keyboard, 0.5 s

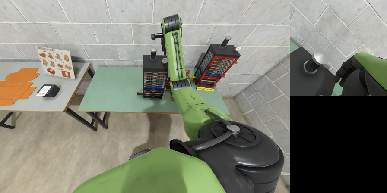R 131 356 615, 17 98 7, 0 -7 100, 29, tips 15 25 125, 24 69 125, 6 68 125, -10 40 66. Base. Head -22 55. Camera 1587, 0 82 57, 100 0 0

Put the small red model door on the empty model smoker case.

> a19 r11 w16 i10 q3 j1 x1
